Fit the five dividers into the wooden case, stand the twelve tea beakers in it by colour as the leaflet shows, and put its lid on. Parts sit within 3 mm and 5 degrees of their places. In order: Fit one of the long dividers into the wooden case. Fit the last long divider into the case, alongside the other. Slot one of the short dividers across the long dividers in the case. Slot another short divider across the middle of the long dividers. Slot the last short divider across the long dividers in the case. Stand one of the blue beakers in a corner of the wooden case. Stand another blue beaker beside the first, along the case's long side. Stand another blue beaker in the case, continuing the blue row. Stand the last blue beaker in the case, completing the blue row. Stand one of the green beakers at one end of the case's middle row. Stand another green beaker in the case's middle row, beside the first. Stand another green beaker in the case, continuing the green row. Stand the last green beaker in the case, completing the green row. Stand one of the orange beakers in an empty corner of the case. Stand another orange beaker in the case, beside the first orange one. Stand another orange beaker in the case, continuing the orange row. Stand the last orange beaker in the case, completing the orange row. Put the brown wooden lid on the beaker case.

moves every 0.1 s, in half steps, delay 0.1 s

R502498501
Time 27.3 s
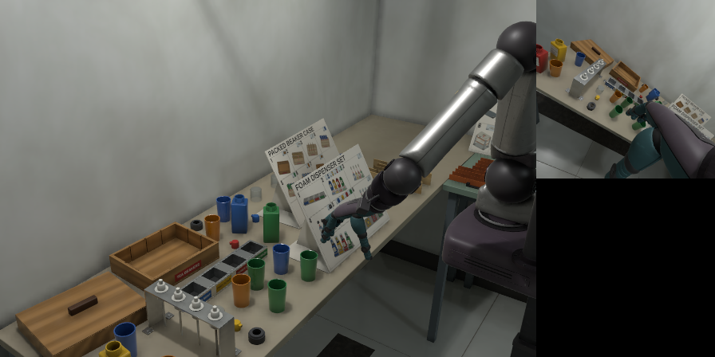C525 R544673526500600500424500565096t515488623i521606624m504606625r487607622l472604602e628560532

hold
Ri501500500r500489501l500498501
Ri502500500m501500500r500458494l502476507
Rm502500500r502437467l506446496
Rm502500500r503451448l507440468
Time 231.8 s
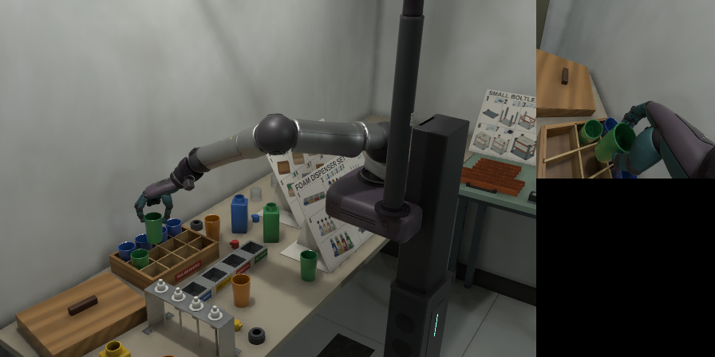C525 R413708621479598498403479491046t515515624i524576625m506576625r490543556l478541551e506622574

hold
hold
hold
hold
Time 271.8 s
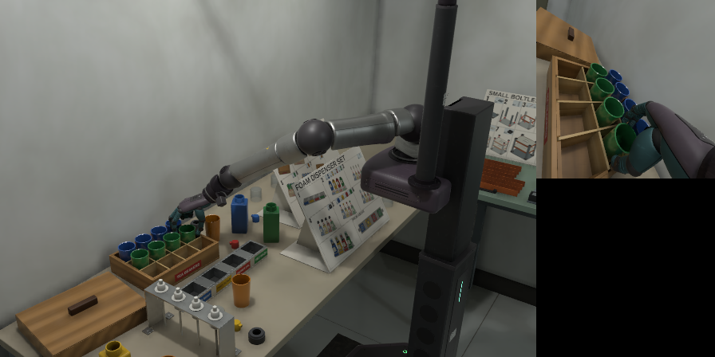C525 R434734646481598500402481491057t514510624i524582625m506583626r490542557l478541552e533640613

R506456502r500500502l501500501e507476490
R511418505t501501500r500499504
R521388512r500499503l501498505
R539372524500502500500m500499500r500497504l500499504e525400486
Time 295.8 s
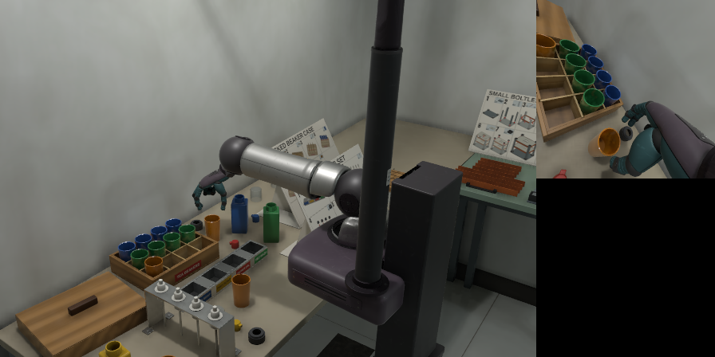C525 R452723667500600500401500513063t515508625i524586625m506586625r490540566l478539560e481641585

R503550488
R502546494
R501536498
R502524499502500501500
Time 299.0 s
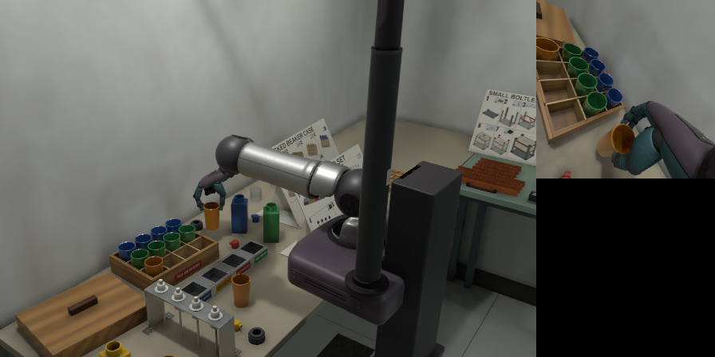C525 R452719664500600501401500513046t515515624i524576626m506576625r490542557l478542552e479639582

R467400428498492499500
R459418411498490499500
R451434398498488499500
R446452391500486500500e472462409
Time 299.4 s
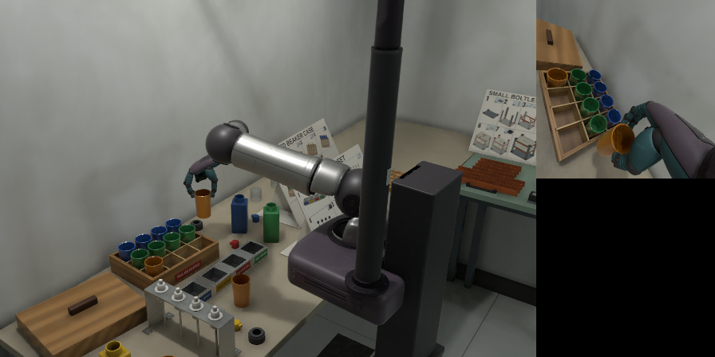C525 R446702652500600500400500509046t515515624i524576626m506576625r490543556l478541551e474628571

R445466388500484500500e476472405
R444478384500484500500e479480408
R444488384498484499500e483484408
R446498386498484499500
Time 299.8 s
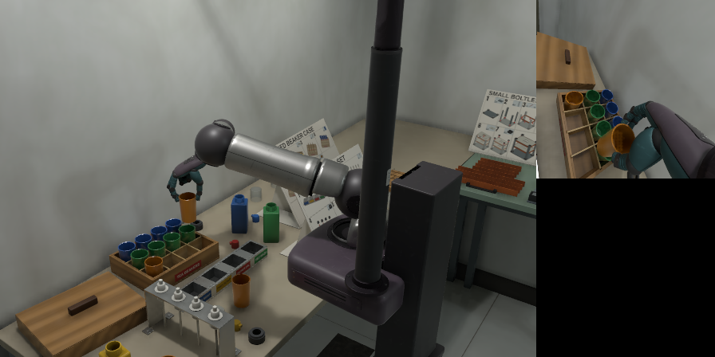C525 R436697633500600501400500500046t515515624i524576626m506576625r490543556l478541551e470621555

R451510396498486499500
R459522413500490500500
R469530435500494500500
R480536455
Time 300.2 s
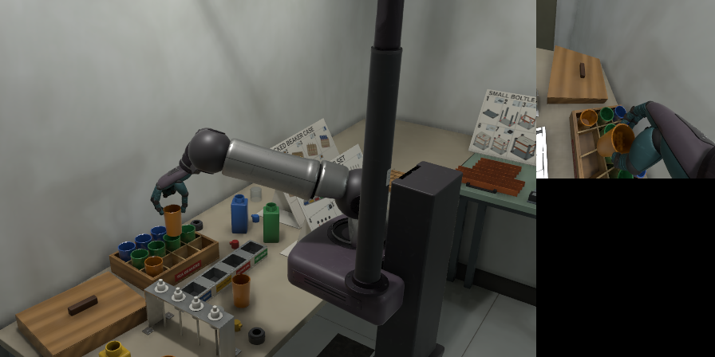C525 R428699616500600500400500493046t515515624i524576626m506576625r490543556l478541551e468620541

R489536474
R496534484
R500530492
R501522496
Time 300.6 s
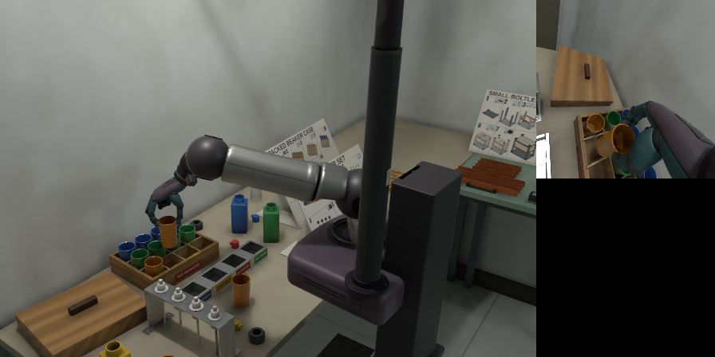C525 R425705612500600500400500492046t515515624i524576626m506576625r490543556l478541551e468622537

hold
hold
hold
hold
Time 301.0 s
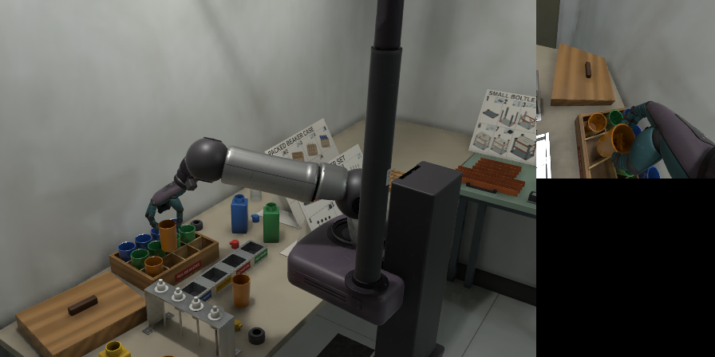C525 R425708611500600500400500492046t515515624i524576626m506576625r490543556l478541551e467623537

R504516501500498500500e496518505
R504534501498498499500e495526511
R504558501e492542512
R502570501
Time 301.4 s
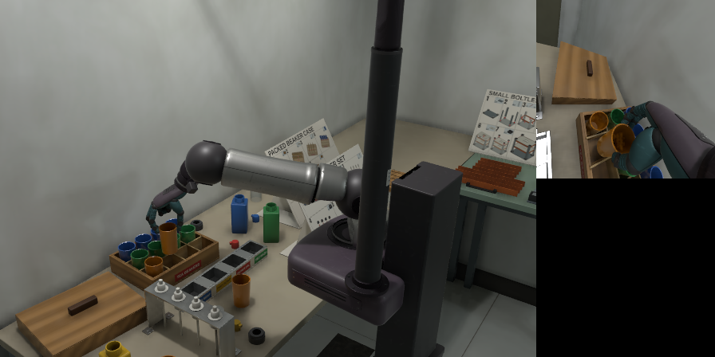C525 R425711611500600500400500491046t515515624i524576626m506576625r490543556l478541551e467625538

R504580499
R502578499
R502570501
R504558501
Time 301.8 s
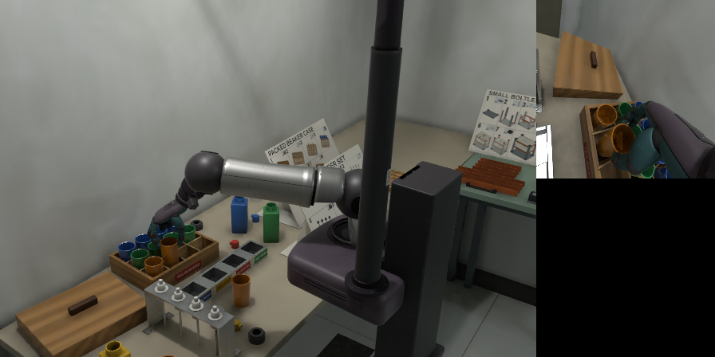C525 R425725611501600499400501491046t515515624i524576626m506576625r490543556l478541551e466633540

R504542501
R502528499
R502514499
hold
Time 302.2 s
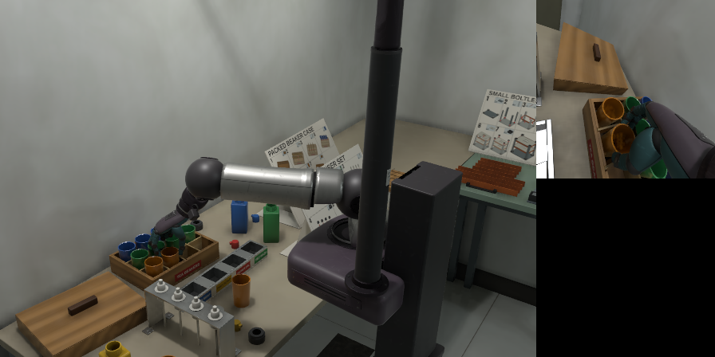C525 R425732611501600499400501491046t515515624i524576626m506576625r490543556l478541551e465637542

hold
R504500501t500513498i500494499m500494499
Rt500504500i500498500m500498500
Rt500499500i500501500m500501500
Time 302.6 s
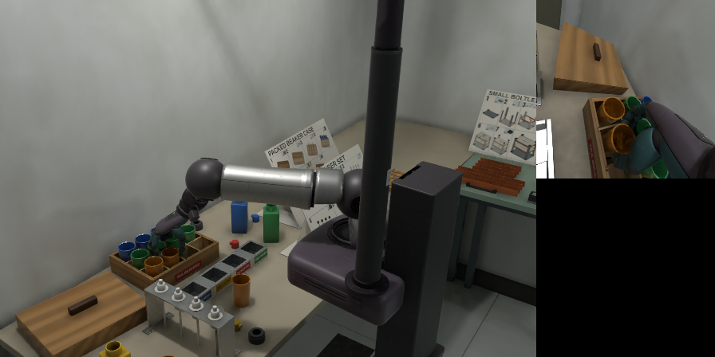C525 R425732611500600499400500491046t515515624i524576626m506576625r490543556l478541551e465638542

Rt500497500i499503500m500503500
Rt500496500i499505500m500505500
Ri500504500
Rt500499500i500503500r500499502l500499501
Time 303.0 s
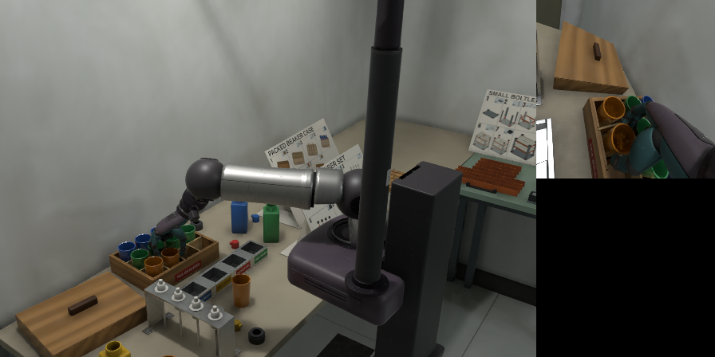C525 R425733611501600499400500491054t515511625i523580626m506581625r490543556l478541551e465638542

Rr500496504l501497503
Rr500499505l501498505
Rr500499503
R502496501r500501504
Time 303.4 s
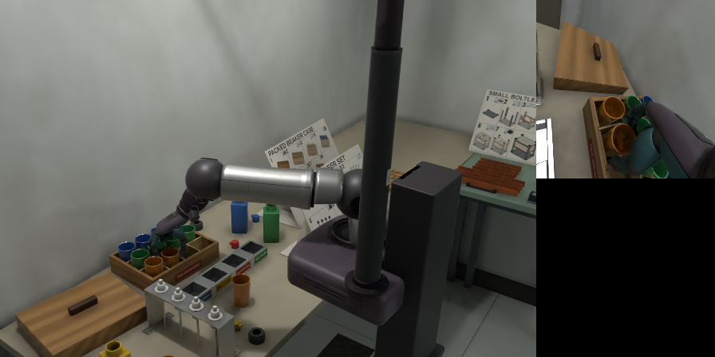C525 R425733611501600499400500491056t515511624i524582626m506582625r490541560l478539555e465638542

R502488499t500501500l500500502
R502476499r500501503
R507468498r500500502l501500502e500486492
R514466496l501500502e500486485
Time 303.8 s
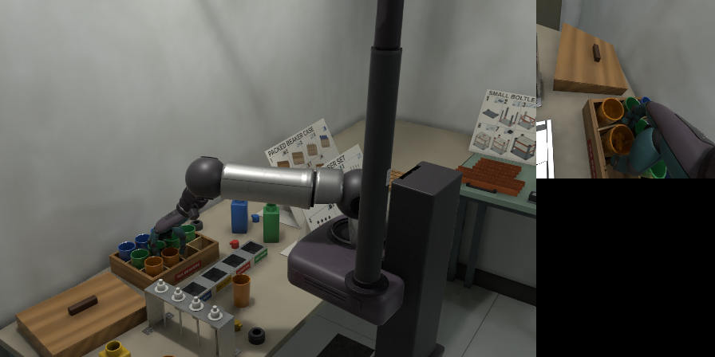C525 R425730611500600499400500491056t515511624i524582626m506582625r490542564l478539557e465637542

R527468487r500499501
R544472477500502500500r500499501l500500501
R573474465500504500500l500500501
R600476450500506500500e504462449
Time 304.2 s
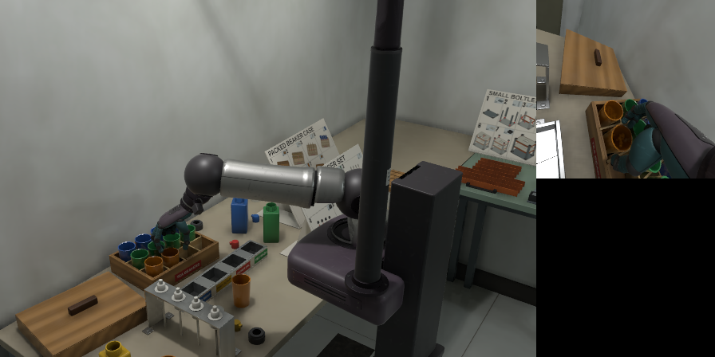C525 R430725609500600500400500492056t515511624i524582626m506582625r490541565l479539559e465633539

R617480440500508500500e506462443
R625484436500510500500e507466446
R627490437500510500500e507474454
R629492438500510500500e508480465
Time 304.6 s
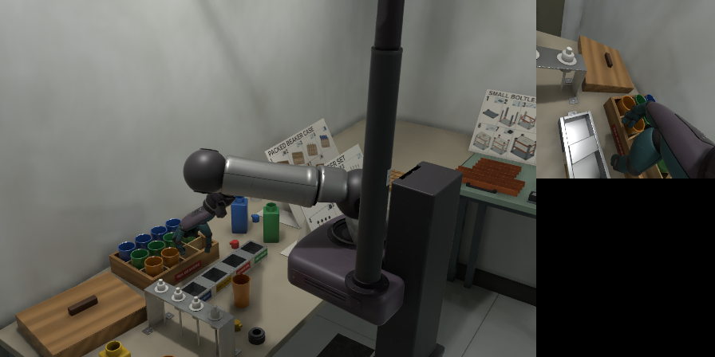C525 R448722599500600500400500497056t515511624i524582626m506582625r490540566l479539560e466627530

R629496438500510500500e506486471
R627496437500510500500e505490476
R615498442e502496486
R598498449499506498500e502502492
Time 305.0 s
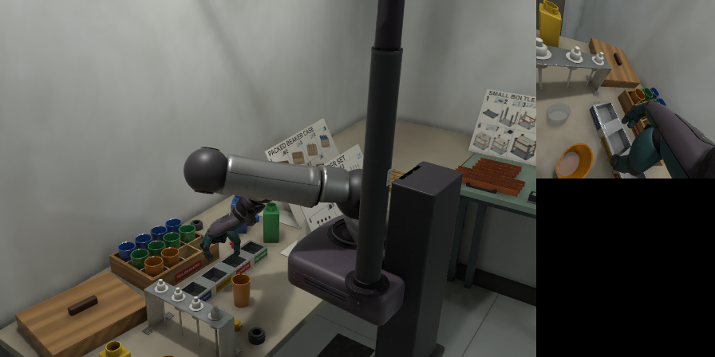C525 R469721589499600501400499503056t515511624i524582626m506582625r490540566l479539560e468624524

R573500465e500504500
R551500475e499504498
R531500488
R516500494
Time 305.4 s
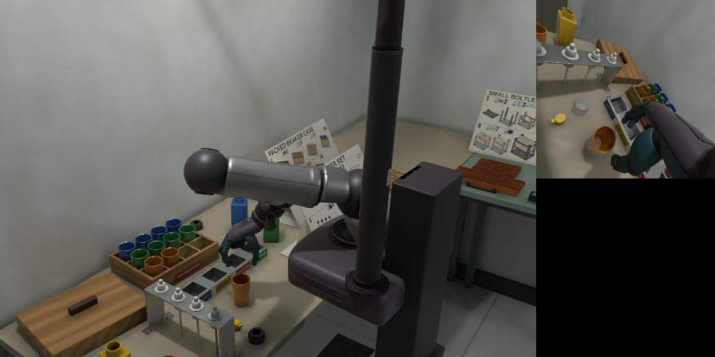C525 R481721583500600500400500505056t515511624i524582626m506582625r490540566l479539560e468624523

hold
hold
hold
R498508491t500496500i500504500m500505500
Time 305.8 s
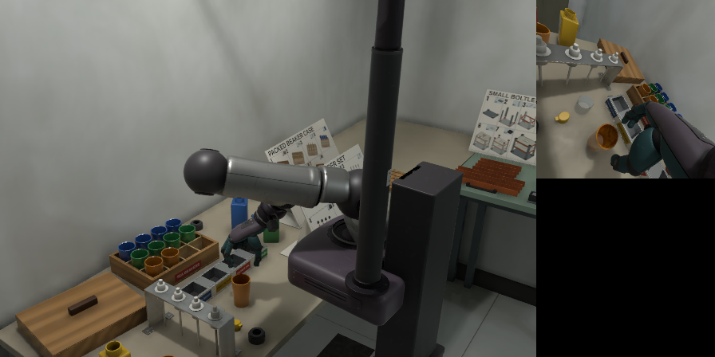C525 R482721582500600500400500505056t515511624i524582626m506582625r490540566l479539560e467625524

R495518482
R492534477m500503500
R494544479
R498550487e493538496
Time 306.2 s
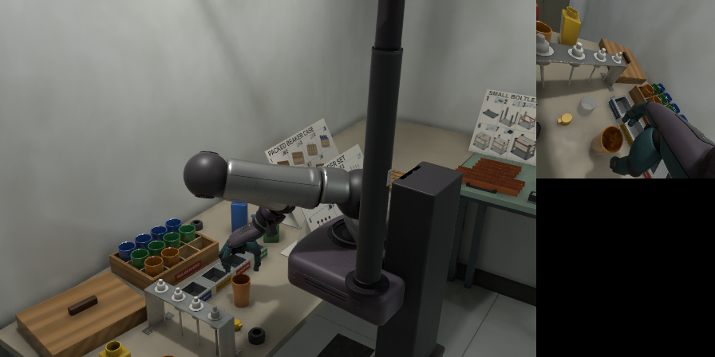C525 R481725579500600500400500505063t515508624i524586626m506586625r490540566l479539560e468625522

R500546494
R502536499
R502526501
hold
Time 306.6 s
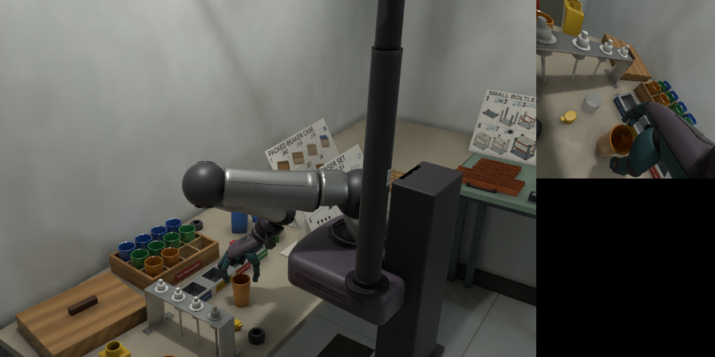C525 R480733578500600500400500505063t515508624i524586626m506586625r490540566l479539560e466631522

hold
hold
hold
Rt500505500i500496500m500495500
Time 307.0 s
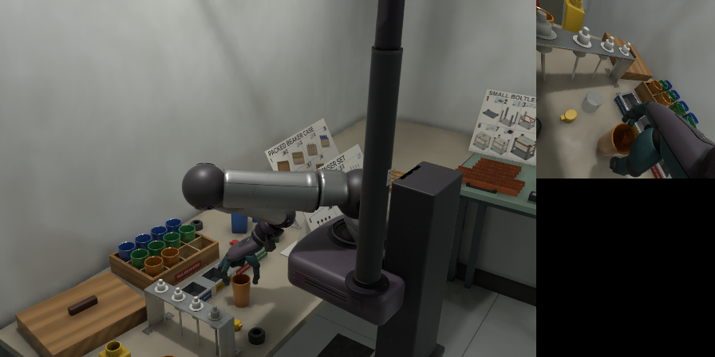C525 R480734578500600500400500505063t515508624i524586626m506586625r490540566l479539560e466633523

hold
Rt500505500i500496500m500495500
Rt500504500i500495500m500495500
Rt500504500m500495500
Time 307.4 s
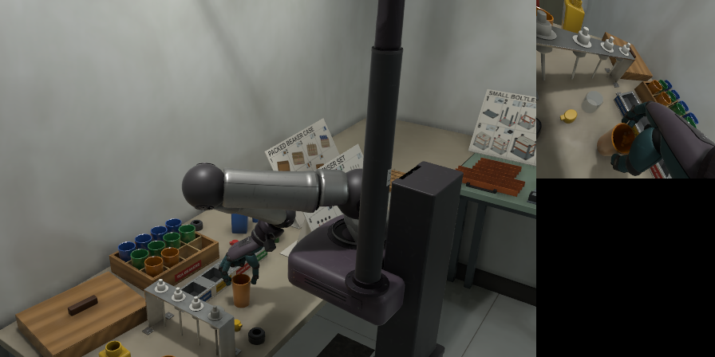C525 R480734578500600500400500505053t515513625i524581626m506581625r490540566l479539560e466633523

Rt500504500i500495500m500495500
Rt500499500i500495500m500500499
Rt500502500i500498500m500499500
Rt500510499i500497499m500496499r500500499l500500498
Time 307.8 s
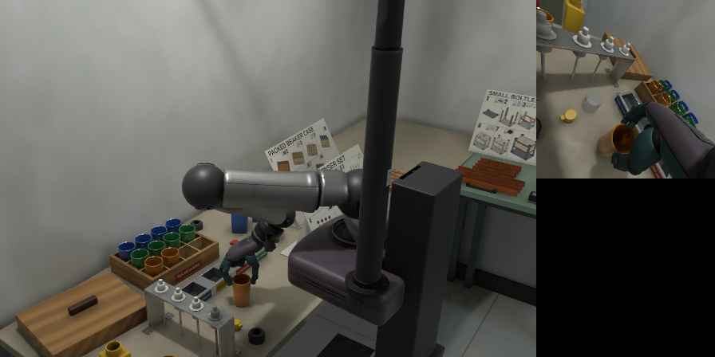C525 R480734578500600500400500505049t515513625i524577626m506578625r490540566l479539560e466633523

Rt501517498i499495499m500493499r500500497l501500497
Rt501517497i499493499m500492498
Rt501517497i499491499m500491498r500500497l501501497
Rm500490498r500500497
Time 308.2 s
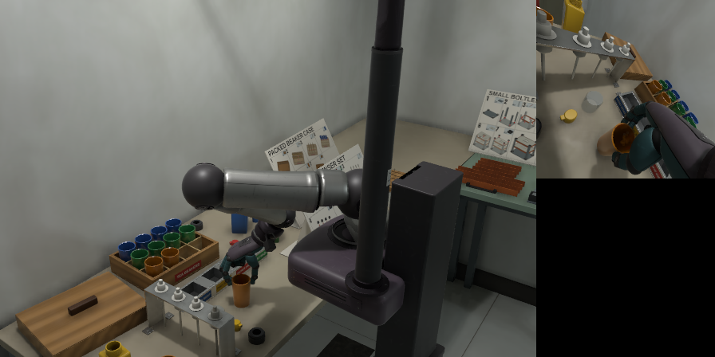C525 R480734578500600500400500505046t515516624i524577625m506577625r490540563l479539557e466633523

Rl500500498
Rr500500497l500500498
hold
R504490499m500491498r500501497l500501498
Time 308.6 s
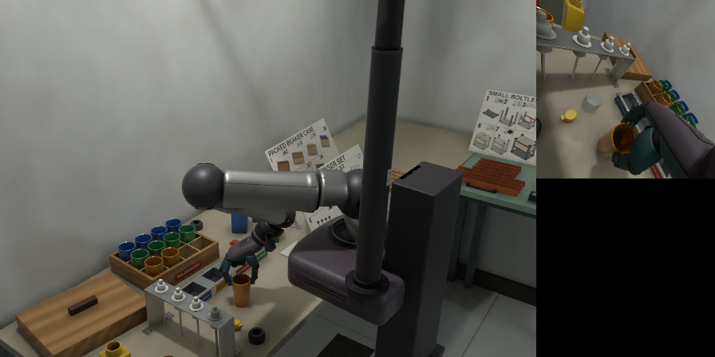C525 R480734578500600500400500505046t515516624i524577625m506577625r490540559l479540554e466633523

R504472499
R499444502e509456482
R496416507499500502500r500501499l500501499e515434477
R484402518e519424476
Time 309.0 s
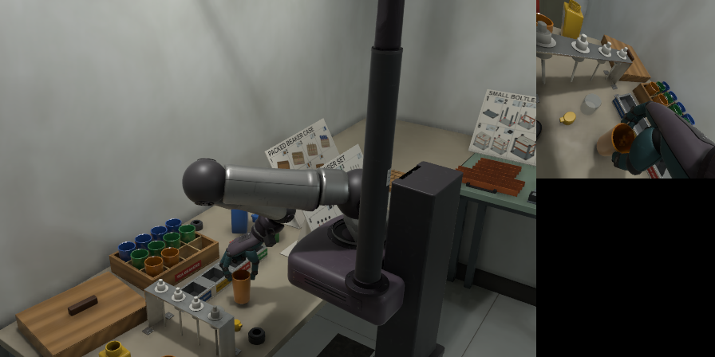C525 R480729578500600500400500505046t515516624i524577625m506577625r490541557l479540552e467630522

R472402533e521426485
R452414551500496500500r499501499l500501499e518436497
R434428570500494500500e510456515
R422442583500492500500e503474534
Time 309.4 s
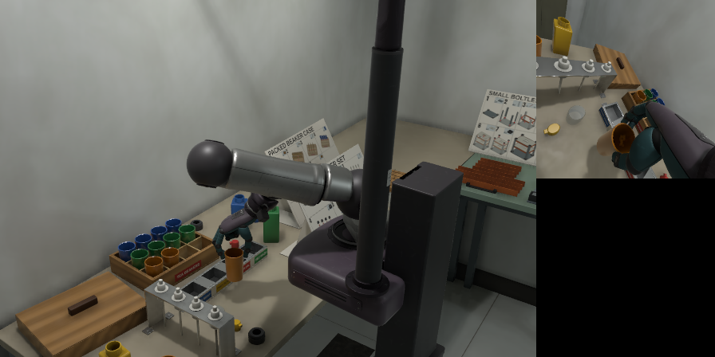C525 R474713584500600500400500504046t515516624i524577625m506577625r490542556l478542551e470618519

R413454591500492500500e497492547
R410466595500492500500e493504554
R407476596502490501500e490516562
R407482598501490502500e489524572
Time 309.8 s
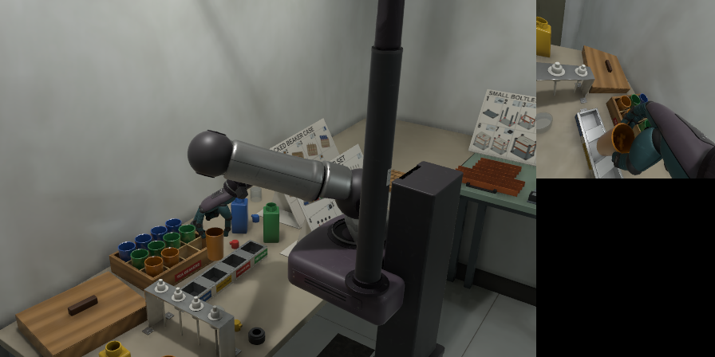C525 R459706599500600499400500499046t515516624i524577625m506577625r490543556l478542551e470615526

R407488598501490502500e490528576
R413494591499492502500e493532575
R423500580
R440506564501496502500
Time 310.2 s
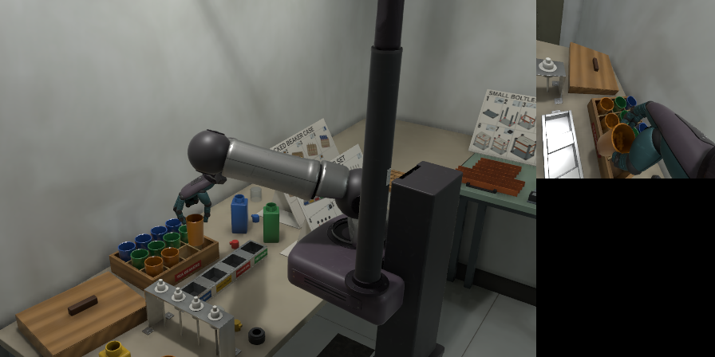C525 R443704615500600500400500493046t515516624i524577625m506577625r490543556l478542551e468619538

R460508543
R478512527501498502500
R488512513
R494512507
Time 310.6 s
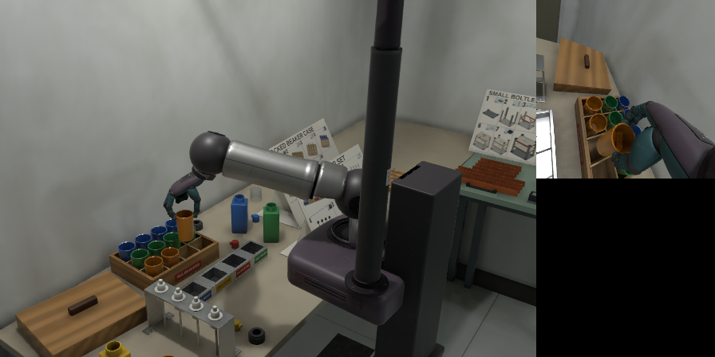C525 R436706623500600500400500492046t515516624i524577625m506577625r490543556l478542551e468623546

R499508504
R501504502
hold
hold
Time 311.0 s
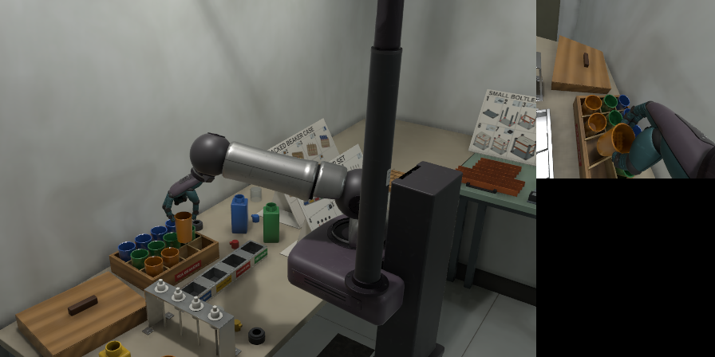C525 R435708624500600500400500491046t515516624i524577625m506577625r490543556l478542551e468625548

hold
R504516499
R504536499
R504560501
R504572501e494546513
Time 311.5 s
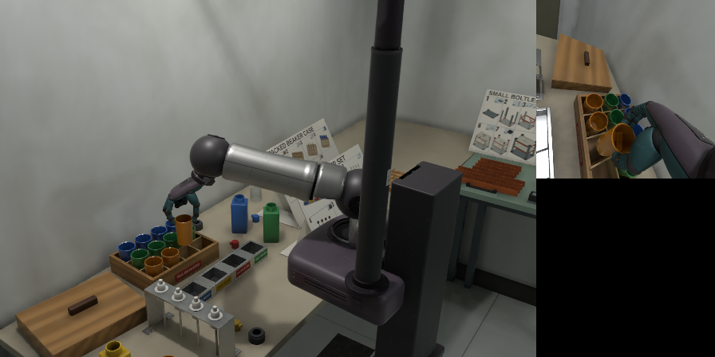C525 R435711623499600500400499492046t515516624i524577625m506577625r490543556l478542551e468626548

R504578501e494554513
R502580499
R502572499502500501500
R504560499
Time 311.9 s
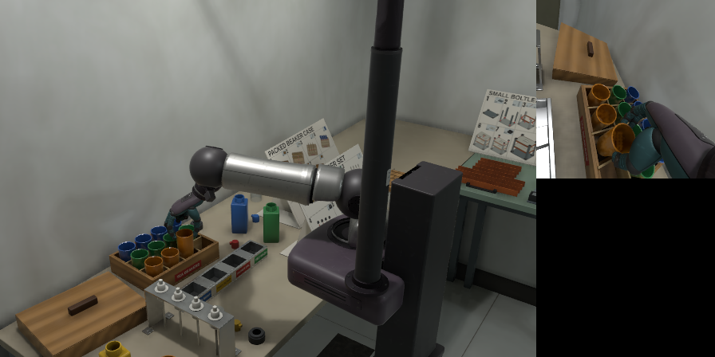C525 R435725624500600500400500491046t515516624i524577625m506577625r490543556l478542551e467634550

R504542499
R504528501
R502514501500500500500
hold
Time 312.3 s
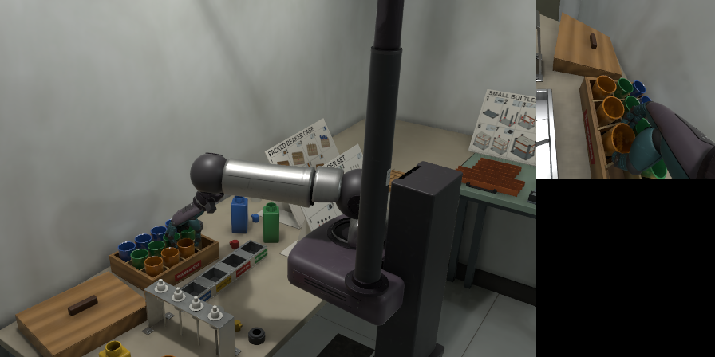C525 R436732624500600501400500492046t515516624i524577625m506577625r490543556l478542551e467639552

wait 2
Rt501508499i499496499m500495499
Rt501500500i500500501m500499500
Rt500498500i500502500m500502500
Rt500496500i500504500m500504500
Ri500504500m500504500
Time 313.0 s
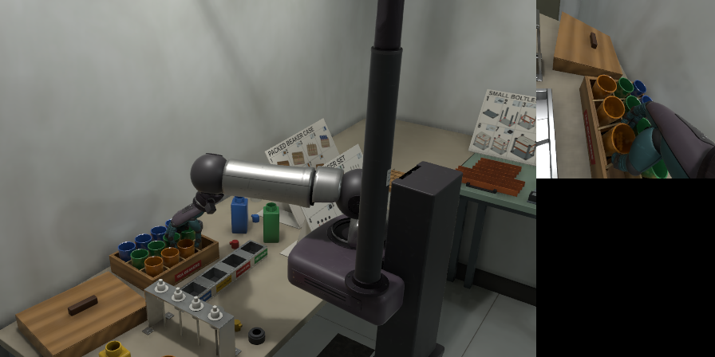C525 R435733624500600501400500491050t515513624i524579626m506578625r490543556l478542551e467639552

Ri500503500m500503500
Rm500502500r500498503l500499501
Rr500498506l500498503
Rr500499504l501498506
Rr500500502l501499503
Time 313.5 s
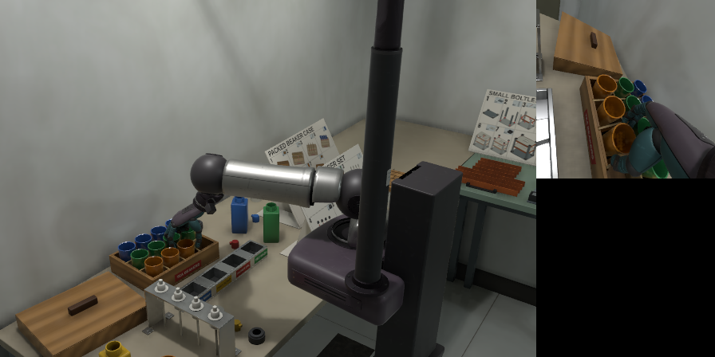C525 R435733624500600501400500491056t515511624i524582626m506582625r490541559l478541552e467639552

R502488501r500500502l501498503
R502470499l501499503
R504446493r500500502
R503424482500502500500r500500502
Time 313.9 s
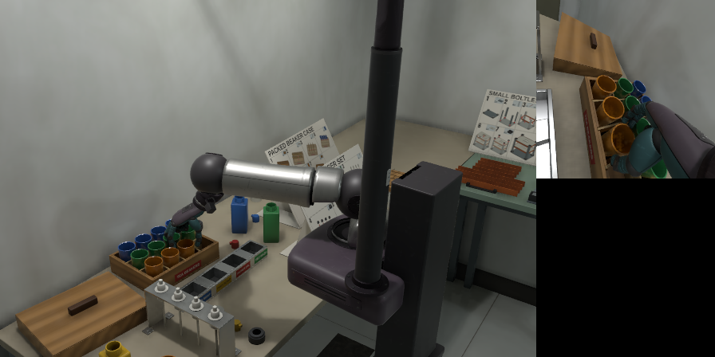C525 R435731624500600501400500491056t515511624i524582626m506582625r490540563l479539557e467638552

R505412460498506499500r500500502l500500501e499442448
R507410433498510499500r500500502l500500501e499436416
R508420407496516499500
R510432388496522501500
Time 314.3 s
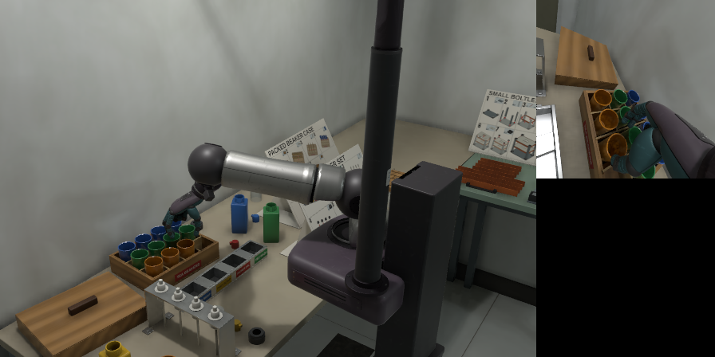C525 R436718618500600500400500494056t515511624i524582626m506582625r490540565l479539559e467629544

R511446376496526501500
R513458370494530500500e532440361
R514468367494534500500e544448357
R513476364494536500500e556450358
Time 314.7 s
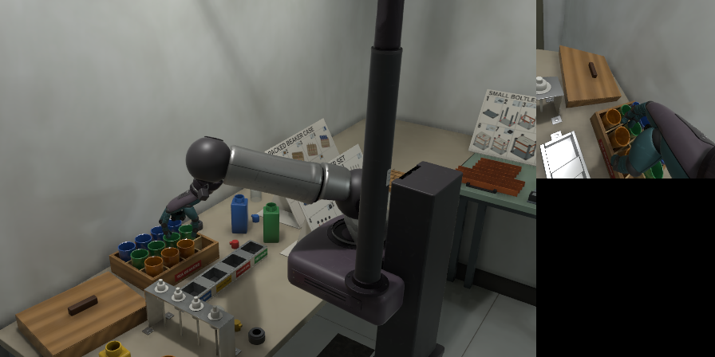C525 R437708598499600498400499508057t515511624i524582626m506582625r490541566l479539559e470617522

R513482362494538500500e569452358
R513486362494540500500e582454363
R513490362493542502500e594456371
R515494363493542502500e605454383
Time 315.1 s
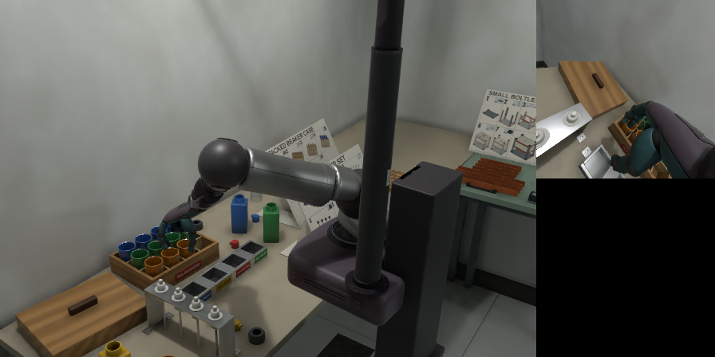C525 R439705575498600495405500530057t515511624i524582626m506582625r490541566l479539559e480609498

R515496363493542502500e611452397
R515498363493542502500
R513500362494542505500
R513506362494540505500
